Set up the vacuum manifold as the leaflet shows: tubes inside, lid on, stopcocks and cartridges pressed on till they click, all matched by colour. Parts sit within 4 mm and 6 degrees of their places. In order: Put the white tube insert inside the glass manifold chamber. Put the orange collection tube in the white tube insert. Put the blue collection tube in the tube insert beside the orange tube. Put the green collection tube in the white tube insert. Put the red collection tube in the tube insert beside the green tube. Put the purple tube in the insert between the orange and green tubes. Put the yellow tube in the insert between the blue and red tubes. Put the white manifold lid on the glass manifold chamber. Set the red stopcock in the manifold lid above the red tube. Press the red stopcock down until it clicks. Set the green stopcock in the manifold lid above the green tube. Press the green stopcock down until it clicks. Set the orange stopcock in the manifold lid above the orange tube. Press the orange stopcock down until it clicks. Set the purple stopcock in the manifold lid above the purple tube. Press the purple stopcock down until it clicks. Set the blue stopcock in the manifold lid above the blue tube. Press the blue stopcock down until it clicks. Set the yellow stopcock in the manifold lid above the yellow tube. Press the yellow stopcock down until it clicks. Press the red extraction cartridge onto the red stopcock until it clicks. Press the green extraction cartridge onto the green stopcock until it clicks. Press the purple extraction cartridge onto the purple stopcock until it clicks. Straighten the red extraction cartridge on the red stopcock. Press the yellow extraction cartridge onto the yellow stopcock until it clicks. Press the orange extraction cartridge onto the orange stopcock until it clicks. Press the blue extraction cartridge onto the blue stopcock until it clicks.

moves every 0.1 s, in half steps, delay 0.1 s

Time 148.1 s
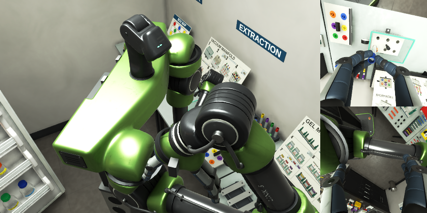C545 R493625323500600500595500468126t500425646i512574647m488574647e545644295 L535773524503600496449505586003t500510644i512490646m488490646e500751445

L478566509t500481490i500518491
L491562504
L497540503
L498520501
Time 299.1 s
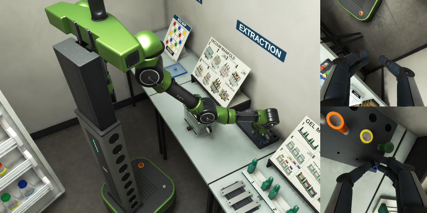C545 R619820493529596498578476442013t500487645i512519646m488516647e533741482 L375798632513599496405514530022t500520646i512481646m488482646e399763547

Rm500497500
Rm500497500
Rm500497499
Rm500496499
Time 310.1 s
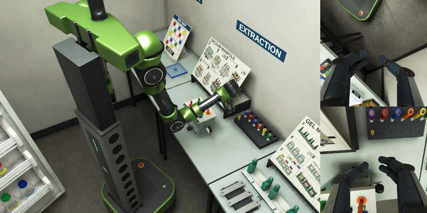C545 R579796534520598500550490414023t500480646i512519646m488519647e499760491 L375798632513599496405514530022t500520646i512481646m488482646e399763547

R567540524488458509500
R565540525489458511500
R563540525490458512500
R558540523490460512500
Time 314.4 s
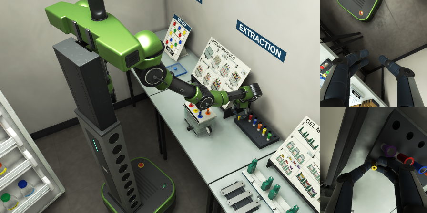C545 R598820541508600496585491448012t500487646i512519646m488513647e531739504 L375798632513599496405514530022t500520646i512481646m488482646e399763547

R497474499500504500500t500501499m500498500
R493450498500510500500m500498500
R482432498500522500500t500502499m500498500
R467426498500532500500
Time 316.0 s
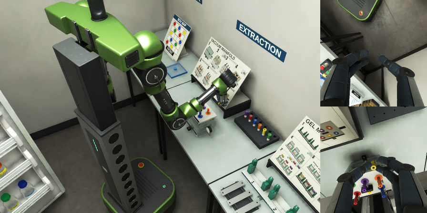C545 R561784538502600492517492402011t500487647i512519646m488510647e490762491 L375798632513599496405514530022t500520646i512481646m488482646e399763547

R415466491501544502500
R415468491503546501500
R413474490502544499500
R411482491500544500500
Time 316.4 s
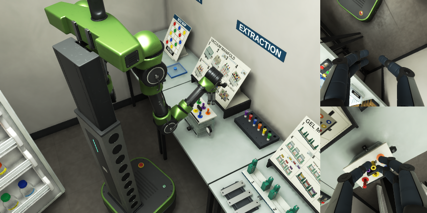C545 R546778537500600493489493401011t500487647i512519646m488510647e478765485 L375798632513599496405514530022t500520646i512481646m488482646e399763547

R415500491500544500500
R427520493500540500500
R453538494500530500500
R477546496500518500500
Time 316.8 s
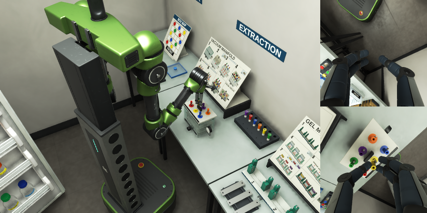C545 R531779536498600493463493407011t500487647i512519646m488510647e466765477 L375798632513599496405514530022t500520646i512481646m488482646e399763547

R492534497500510500500
hold
hold
hold
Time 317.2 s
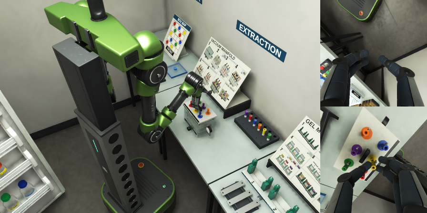C545 R530784536498600493458493410011t500487647i512519646m488510647e463764475 L375798632513599496405514530022t500520646i512481646m488482646e399763547

hold
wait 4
R502500499
hold
hold
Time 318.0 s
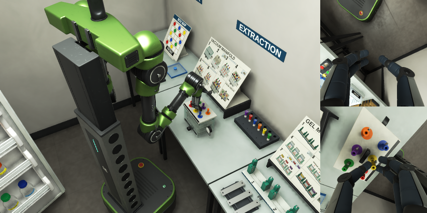C545 R530784536498600493458493410011t500487647i512519646m488510647e463764475 L375798632513599496405514530022t500520646i512481646m488482646e399763547

hold
R496506500499502496500
R496512501495504493500
R496518500495502493500
R497518499
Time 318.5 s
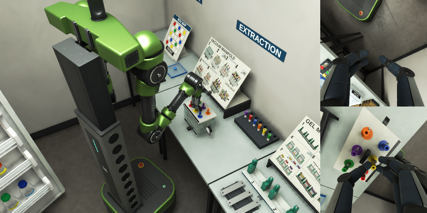C545 R530786536500600491456492410011t500487647i512519646m488510647e462764474 L375798632513599496405514530022t500520646i512481646m488482646e399763547

R497514499
hold
R499502498
hold
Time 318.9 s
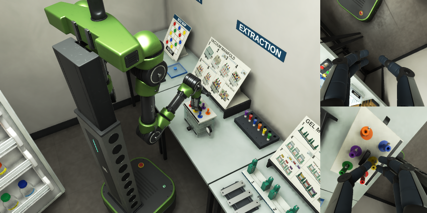C545 R530788536501600491456492410011t500487647i512519646m488510647e461764473 L375798632513599496405514530022t500520646i512481646m488482646e399763547

hold
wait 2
Rt500500499m500499499
Rt500499500m500499500
Rt500498500i500502500m500502500
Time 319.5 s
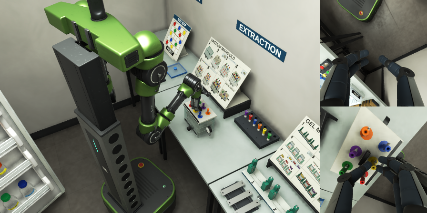C545 R530788536501600491456492410011t500486646i512519646m488510647e461764473 L375798632513599496405514530022t500520646i512481646m488482646e399763547

R499496498t500497500i500503500m500503500
R497478497t500496500i500505500m500504500
R495458493t500493500i500506500m500509500
R487460483502502506500t500495499i500502500m500507499
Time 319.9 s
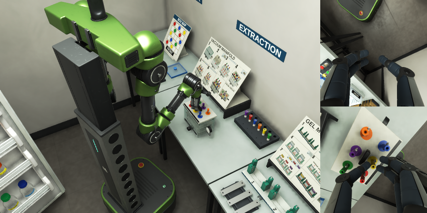C545 R529785536501600491456492410020t500482646i512524647m488515647e462764474 L375798632513599496405514530022t500520646i512481646m488482646e399763547

R479474474504502509500i500499500
R480488475504502509500t500500499i500495500
Ri500495500
R496498495m500499500
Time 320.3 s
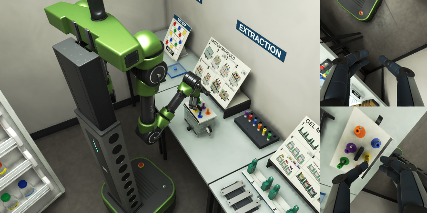C545 R526781532497600493456492411024t500479645i512521647m488520646e460764473 L375798632513599496405514530022t500520646i512481646m488482646e399763547

Rm500499500
hold
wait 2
R499510498
R499520498498500501500
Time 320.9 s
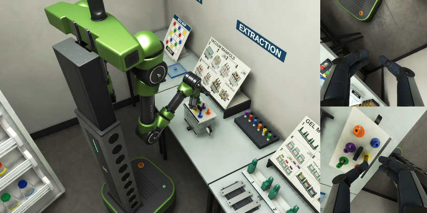C545 R526781532496600493456492411023t500480645i512519646m488519646e460764473 L375798632513599496405514530022t500520646i512481646m488482646e399763547

R500526500
R501524502
R501522502
R500528500
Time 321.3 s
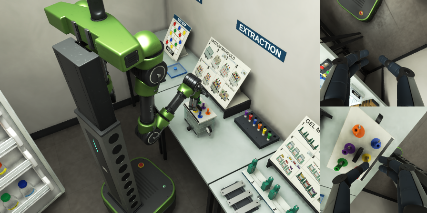C545 R527785533497600492456492411020t500483644i512519646m488519646e460764473 L375798632513599496405514530022t500520646i512481646m488482646e399763547

R499532498t500496502
R497536499t500494503
R496536495t500491505
Rt500489506
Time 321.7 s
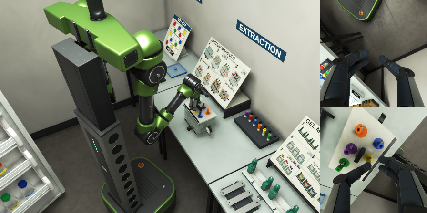C545 R527786534498600494455494411014t500488641i512519646m488519646e460764472 L374798632513599496405514530022t500520646i512481646m488482646e399763547

Rt500486507
Rt500484508
Rt500482508
R495530491t500480509
R494516489t500479509
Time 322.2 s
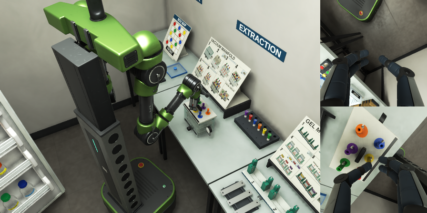C545 R527785534498600494455494411015t500487642i512519646m488519646e459764472 L374798632513599496405514530022t500520646i512481646m488482646e399763547

R493498488t500478508
R494484489
R498474494t500482504
R499476498
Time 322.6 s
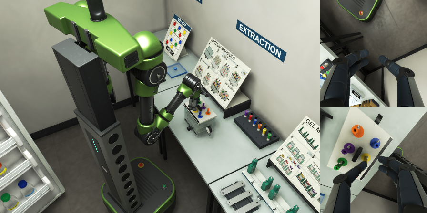C545 R526782532496600492456492411034t500468650i512519646m488519646e460764473 L375798631513599496405514530022t500520646i512481646m488482646e399764547

Rt500507497
Rt500513496
Rt500513496
R499498498
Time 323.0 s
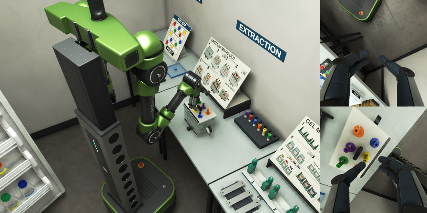C545 R526780532496600492456491411026t500477647i512519646m488519646e461764474 L375798632513599496405514530022t500520646i512481646m488482646e399764547

Rm500501500
Rt500493502i500508503m500508503
Rt500475505i500525505m500526505
Rt500459503i500539503m500542503
